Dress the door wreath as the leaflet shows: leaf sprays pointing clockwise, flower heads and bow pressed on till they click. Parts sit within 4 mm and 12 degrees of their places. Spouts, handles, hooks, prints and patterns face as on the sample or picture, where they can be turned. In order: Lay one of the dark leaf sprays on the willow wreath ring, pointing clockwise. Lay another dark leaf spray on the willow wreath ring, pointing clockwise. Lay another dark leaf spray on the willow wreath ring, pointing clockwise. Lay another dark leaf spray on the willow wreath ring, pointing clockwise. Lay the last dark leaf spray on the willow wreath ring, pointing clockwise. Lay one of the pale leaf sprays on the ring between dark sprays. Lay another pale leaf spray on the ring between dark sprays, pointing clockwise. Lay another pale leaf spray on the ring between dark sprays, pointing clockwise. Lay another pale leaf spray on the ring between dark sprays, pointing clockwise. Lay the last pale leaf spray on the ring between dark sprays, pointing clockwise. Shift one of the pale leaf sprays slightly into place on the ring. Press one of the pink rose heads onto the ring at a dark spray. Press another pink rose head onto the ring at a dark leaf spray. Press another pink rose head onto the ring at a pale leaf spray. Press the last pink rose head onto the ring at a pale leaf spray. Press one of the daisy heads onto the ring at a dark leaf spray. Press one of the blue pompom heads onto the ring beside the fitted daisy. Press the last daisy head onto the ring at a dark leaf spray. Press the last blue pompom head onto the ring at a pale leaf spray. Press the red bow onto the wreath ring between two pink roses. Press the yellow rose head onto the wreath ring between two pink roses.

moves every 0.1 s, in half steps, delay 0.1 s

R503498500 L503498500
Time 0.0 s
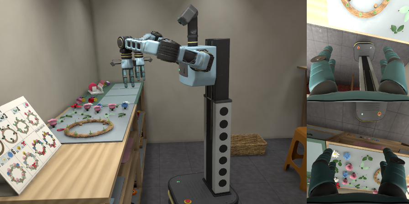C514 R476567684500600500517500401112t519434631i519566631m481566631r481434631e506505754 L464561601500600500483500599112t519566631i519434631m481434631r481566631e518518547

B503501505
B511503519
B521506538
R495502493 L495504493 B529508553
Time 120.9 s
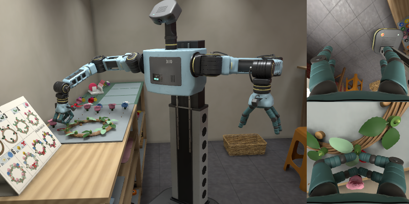C514 R366619604491599504460500409004t519490610i519509609m481507608r481494608e416539658 L598588481500600500421500562112t519566631i519434631m481434631r481566631e636541548

R503506500e500502500
R501504501500500500500e501500501
R500500503e501500501
Re500500500
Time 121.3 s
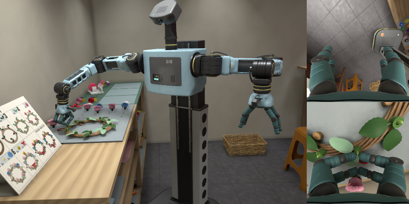C514 R366620604491599504460500408004t519490610i519509609m481507608r481493608e416539658 L598588481500600500421500562112t519566631i519434631m481434631r481566631e636541548

Re501500501
Re500500500
Re500500500
Rt500503498i500496498
hold
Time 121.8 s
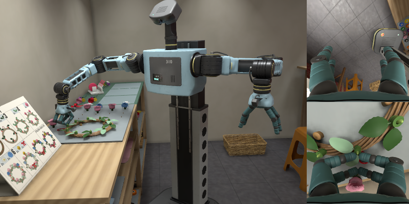C514 R366620604491599504460500408004t519490610i519509609m481507608r481493608e416539658 L598588481500600500421500562112t519566631i519434631m481434631r481566631e636541548

Rt500502499i500498499m500499500
Rt500501500i500500499m500499500r500501500
R501496501t500498500i500502500m500502500r500498500
R501490501t500495500i500504500m500504500r500496500
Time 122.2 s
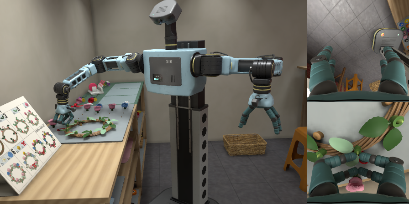C514 R366620604491599504460500408004t519490610i519510609m481507608r481493608e416539658 L598588481500600500421500562112t519566631i519434631m481434631r481566631e636541548

R504476498500496500500t500494500i500505500m500507500r500493500
R514456491500490500500t500496500
R531440474500476500500m500505501r500495501
R560434451500456500500
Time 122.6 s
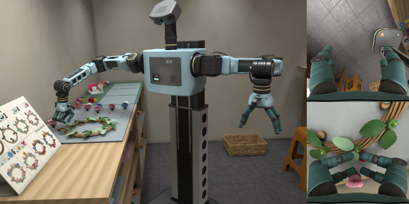C514 R367616603491599504463500407014t519485610i519514609m481513608r481487608e417538659 L598588481500600500421500562112t519566631i519434631m481434631r481566631e636541548

R588442426500432500500t500500499
R614460406500414500500
R631478392500400500500
R642490386499394499500
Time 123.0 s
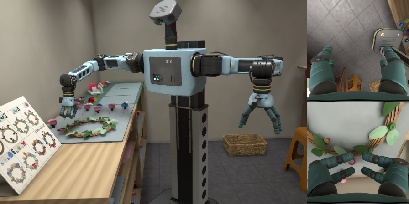C514 R381607591489599500499500400014t519485609i519515609m481515609r481486609e417537660 L598588481500600500421500562112t519566631i519434631m481434631r481566631e636541548

R648496383499392499500
R652500384499392499500
R655500384499392499500
R657500388500392500500
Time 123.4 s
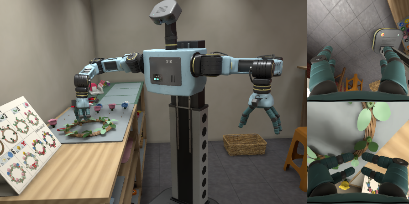C514 R405606572491599494556500417014t519485609i519515609m481515609r481486609e413542653 L598588481500600500421500562112t519566631i519434631m481434631r481566631e636541548

R649498397500398500500e474558391
R631498410499410499500e483546393
R604498432499430499500
R568498456499454499500
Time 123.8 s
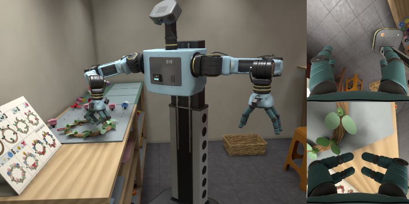C514 R430606554496599490593501464014t519485609i519515609m481515609r481486609e409553632 L598589481500600500421500562112t519566631i519434631m481434631r481566631e636541548

R538500478499474499500
hold
R506500500
hold
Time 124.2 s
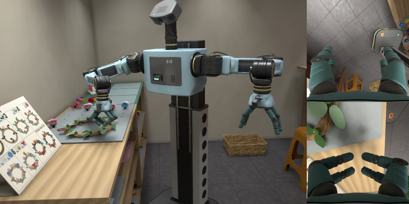C514 R435606551497599490597500475014t519485609i519515609m481515609r481486609e409554628 L598589481500600500421500562112t519566631i519434631m481434631r481566631e636541548

hold
hold
hold
hold
R499500504
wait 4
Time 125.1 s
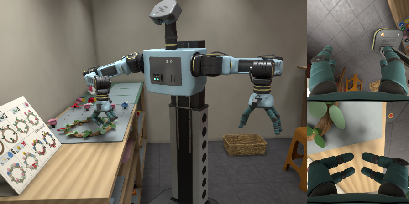C514 R435606551497599489597500475014t519485609i519515609m481515609r481486609e409554628 L598589481500600500421500562112t519566631i519434631m481434631r481566631e636541548

B496496492
B489489476
B480481458
B473475444
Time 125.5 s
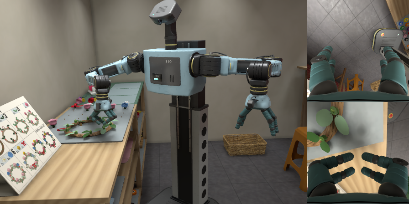C514 R433606558497599490595500470014t519485609i519515609m481515609r481486609e409554634 L593589481500600501424499565112t519566631i519434631m481434631r481566631e634541548

R499498510 B469472436
B468471434
B470473438
B474477447
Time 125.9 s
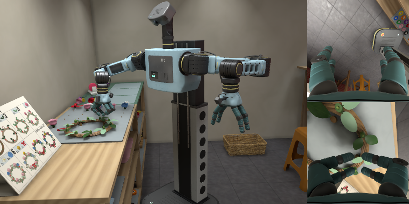C514 R426606597495599490588500453014t519485609i519515609m481515609r481486609e417554672 L569588491500600500438500578112t519566631i519434631m481434631r481566631e623541547

B481483462
B490491480
hold
hold
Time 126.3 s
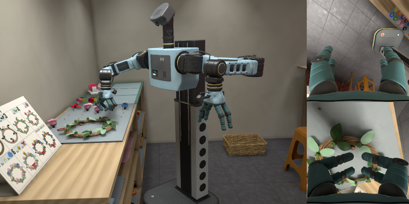C514 R426606617494599490583500445014t519485609i519515609m481515609r481486609e426554697 L559588498500600499446500584112t519566631i519434631m481434631r481566631e615541548

hold
hold
hold
hold
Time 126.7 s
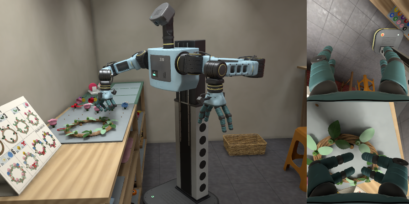C514 R426606614494599491583500445014t519485609i519515609m481515609r481486609e426554696 L559589496500600500445500584112t519566631i519434631m481434631r481566631e615541547

hold
hold
R501504501
R501510501
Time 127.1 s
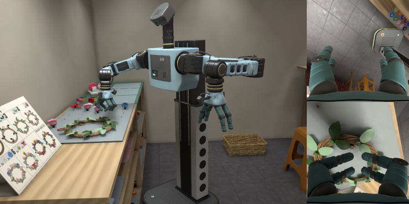C514 R426606615494599491583500445014t519485609i519515609m481515609r481486609e426554696 L559589496500600500445500584112t519566631i519434631m481434631r481566631e615541548

R500514503
R500516503
R500512503
hold
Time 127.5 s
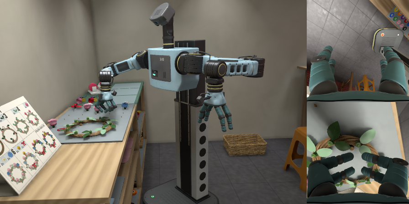C514 R426608615494599491584500445014t519485609i519515609m481515609r481486609e426555696 L559589497500600500445500584112t519566631i519434631m481434631r481566631e615541548

hold
R501502501
hold
hold
hold
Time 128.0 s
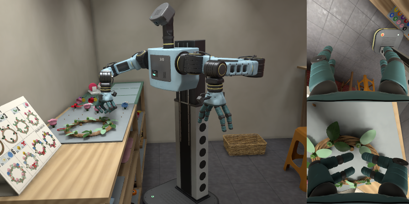C514 R426609615494599491583500445014t519485609i519515609m481515609r481486609e426555696 L559589496500600500445500584112t519566631i519434631m481434631r481566631e615541548

R501512501
R501524499
R501538499
R501546499
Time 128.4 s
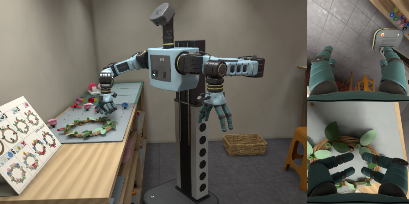C514 R426612615494599491583500445014t519485609i519515609m481515609r481486609e426556696 L559589496500600500445500584112t519566631i519434631m481434631r481566631e615541548

R501542501
R501536501
R500524503
R501516501t500505500i500495500m500495500r500505500
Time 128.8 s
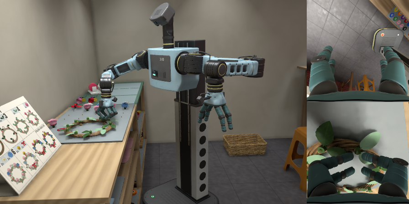C514 R426618614494599491583500445014t519485609i519515609m481515609r481486609e427558696 L559589496500600500445500584112t519566631i519434631m481434631r481566631e615541548

R501510501
R501506501m500495500
Rt500505500i500495500m500495500r500505500
Rt500505500i500495500m500495500r500505500
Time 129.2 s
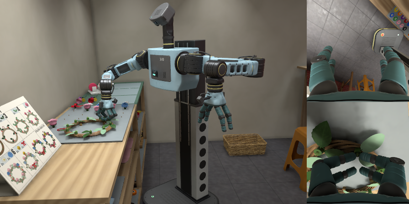C514 R426620614494599491583500445005t519489609i519511609m481510609r481490609e427559695 L559589496500600500445500584112t519566631i519434631m481434631r481566631e615541548

Rt500499500i500499500m500495500r500505500
Rt500501499i500498499m500500499r500500499
Rt500503497i500495496m500498497r500502497
R500502503t500505496i500493495m500495495r500504495
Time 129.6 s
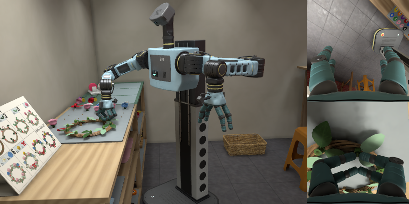C514 R426620614494599491584500445004t519489609i519510609m481507609r481493608e427559695 L559589496500600500445500584112t519566631i519434631m481434631r481566631e615541548

Rt500506496r500506495
R500500503500506500500r500505497
R499500504500512500500
R497498506499528501500
R496498507499542501500
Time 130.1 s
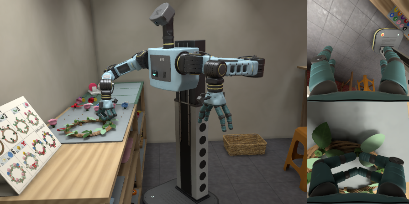C514 R426620614494599491581500442004t519490609i519510609m481506607r481494607e427559695 L559589496500600500445500584112t519566631i519434631m481434631r481566631e615541548

R496498507499544501500
R497500506500536500500
R499500504500522500500
Rt500504497i500493495r500504497
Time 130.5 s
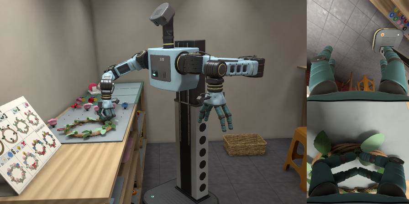C514 R425620615492599493566500425004t519490609i519510610m481506607r481494607e427560696 L559589496500600500445500584112t519566631i519434631m481434631r481566631e615541548

Rt500502499i500497498m500498499r500501499
Rt500499500i500501500m500501500r500499500
Rt500497500i500503500m500503500r500497500
Rt500495500i500505500m500505500r500495500
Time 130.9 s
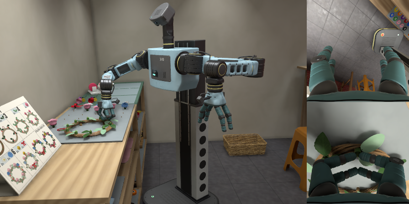C514 R425620615491599493564500423005t519489609i519510609m481507608r481493608e428560696 L559589496500600500445500584112t519566631i519434631m481434631r481566631e615541548

Rt500496500i500505500
Rm500505501r500495501
Rm500505501r500496501
Rr500496501
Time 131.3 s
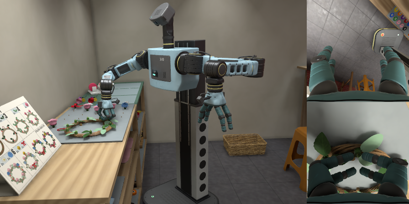C514 R425620615491599493564500423014t519485609i519515609m481512608r481488608e428560696 L559589496500600500445500584112t519566631i519434631m481434631r481566631e615541548

hold
hold
R500494503r500499501
R499486504
R497466506
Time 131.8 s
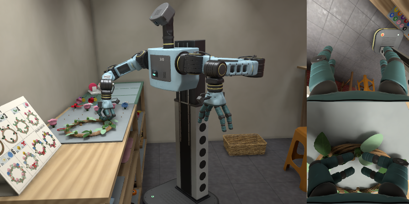C514 R425620615491599493564500423014t519485609i519516609m481515609r481485609e428560696 L559589496500600500445500584112t519566631i519434631m481434631r481566631e615541548

R495448509
R494434513
R491430516
R491446519
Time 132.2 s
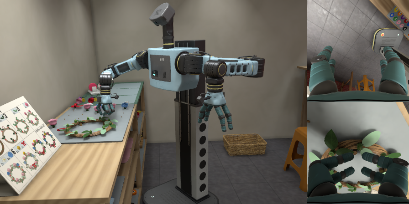C514 R424612617491599493564500423014t519485609i519516609m481515609r481485609e427557697 L559589496500600500445500584112t519566631i519434631m481434631r481566631e615541548

R488466519
R488488519
R490500518
R491506516
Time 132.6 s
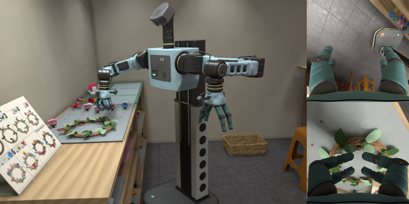C514 R422606620491599493564500423014t519485609i519516609m481515609r481485609e427554700 L559589496500600500445500584112t519566631i519434631m481434631r481566631e615541548

R492508515
R495508512
hold
hold
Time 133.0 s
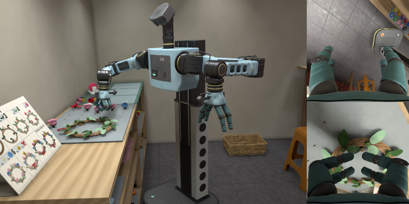C514 R421607621491599493564500423014t519485609i519516609m481515609r481485609e428554702 L559589497500600500445500584112t519566631i519434631m481434631r481566631e615541548

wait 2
Rt500498503i500501503m500502504r500498503
Rt500488513i500512513m500512514r500488513
Rt500471521i500530521m500531522r500469521
Rt500459519i500543519m500544519r500457519
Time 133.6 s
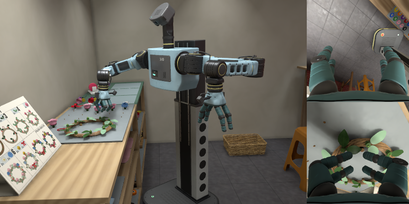C514 R421608622491599493564500423026t519479617i519520616m481520616r481479616e428554702 L559589497500600500445500584112t519566631i519434631m481434631r481566631e615541548

Rt500461510i500540511m500540511r500460511
Ri500524503m500524503r500476503
Rt500488499i500514499m500513499r500487499
Ri500506499
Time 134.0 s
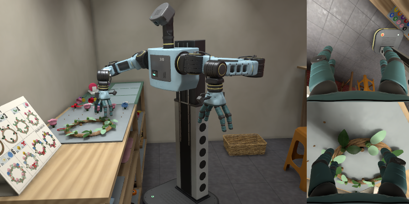C514 R421608622491599493564500423109t519436632i519562632m481562632r481438632e428554702 L559589497500600500445500584112t519566631i519434631m481434631r481566631e615541548

hold
R499496504t500512500i500488500m500488500r500512500
R496492510500498500500m500488500
R486484528501496499500t500511500m500489500r500512500
R472474553503490497500t500510499i500490499m500490499r500511499
